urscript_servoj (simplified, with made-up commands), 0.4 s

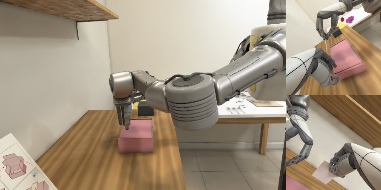R joints 36 15 -56 106 -30 -62 63, 652 77 218, 67 21 -71, 67 22 70, 0, tips 17 43 134, 25 55 135, 7 55 135, -11 51 130. L joints 48 64 -51 112 83 -54 -10, 622 225 151, 0 0 -100, -47 88 0, 29, tips 15 -28 134, 25 -73 135, 6 -73 135, -11 -74 131. Torso joints 794. Base. Camera 265 968 489, 34 -91 -25, -94 -34 -5
right: servoj([0.6239, 0.2536, -0.9689, 1.8576, -0.5201, -1.0802, 1.1075])
right: rq_move(255)
right: set_thumb([0.017, 0.043, 0.134])
right: set_index([0.025, 0.055, 0.135])
right: set_middle([0.007, 0.055, 0.135])
right: set_ring([-0.011, 0.051, 0.130])
left: servoj([0.8457, 1.1175, -0.8872, 1.9549, 1.4447, -0.9498, -0.1795])
left: rq_move(183)
left: set_thumb([0.015, -0.028, 0.134])
left: set_index([0.025, -0.073, 0.135])
left: set_middle([0.006, -0.073, 0.135])
left: set_ring([-0.011, -0.074, 0.131])
set_torso([0.794])
set_base([0.000, 0.000, 0.0000])

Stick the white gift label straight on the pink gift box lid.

right: servoj([0.6207, 0.2594, -0.9663, 1.8623, -0.5178, -1.0769, 1.1065])
right: set_thumb([0.016, 0.057, 0.129])
right: set_index([0.023, 0.046, 0.131])
right: set_middle([0.006, 0.049, 0.132])
left: servoj([0.8469, 1.1133, -0.8896, 1.9559, 1.4384, -0.9509, -0.1726])
left: set_thumb([0.015, -0.027, 0.134])
set_base([0.000, 0.000, -0.0004])
